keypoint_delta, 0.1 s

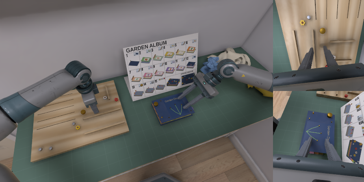R 258 668 397, -56 81 -19, -32 0 95, 50. L -202 651 354, 1 100 1, -41 0 91, 39. Base. Camera 1522, 1 82 57, 100 -1 0

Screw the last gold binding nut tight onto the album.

R499504500501501500501502500 L440506494481500486516499510 B500500500
